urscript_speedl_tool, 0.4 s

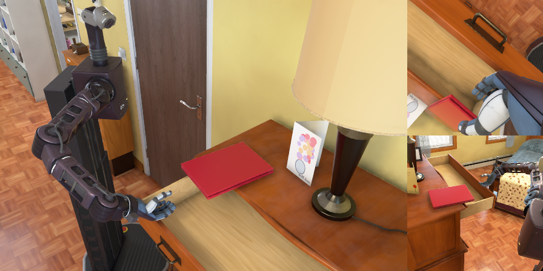R -100 742 738, 83 -14 55, 11 99 8, 48, tips 13 9 104, 17 70 105, 4 69 105, -10 70 102, -23 71 91. Camera 1998, 0 56 83, 100 0 0

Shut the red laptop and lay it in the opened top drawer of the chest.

speedl(in_tool([-0.041, 0.083, 0.136, 0.06, -0.12, 0.01]), a=5)
rq_move(103)
set_thumb([0.000, 0.000, 0.000])
set_index([0.000, 0.000, 0.000])
set_middle([0.000, 0.000, 0.000])
set_ring([0.000, 0.000, 0.000])
set_little([0.000, 0.000, 0.000])
